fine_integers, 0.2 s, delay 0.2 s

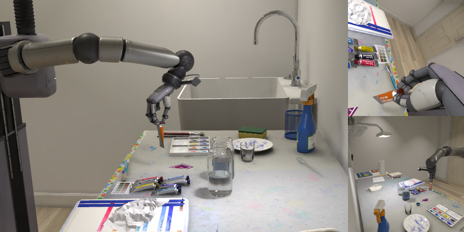R 544 -187 914, 0 0 -100, -82 -57 0, 9, tips 13 29 104, 20 50 105, 6 51 105, -8 35 48. Camera 780 -1536 1265, -14 96 -24, 99 13 -4
54394,-18732,91444,-27821,14518,-29,883,1320,2900,10431,1969,5001,10532,553,5084,10523,-817,3516,4846

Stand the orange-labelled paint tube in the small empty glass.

57174,-17869,92516,-31795,351,-830,0,1324,3602,10234,1953,4791,10471,541,4713,10364,-818,3519,4837
